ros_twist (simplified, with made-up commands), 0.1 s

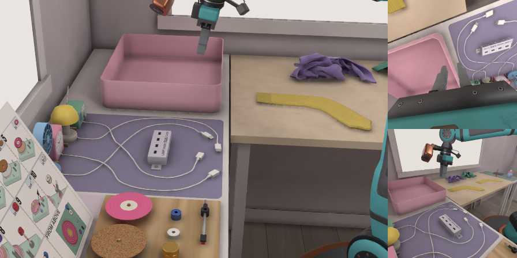R 332 -545 211, 16 -8 -98, 44 90 0, 24. Base. Camera 811 813 727, -28 -84 -47, -95 31 2

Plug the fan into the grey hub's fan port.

twist: {linear: {x: 0.074, y: 0.029, z: 0.000}, angular: {x: -0.10, y: -0.12, z: -0.30}}
gripper: {position: 0.024}
cmd_vel: {linear: {x: 0.000, y: 0.000}, angular: {z: 0.00}}
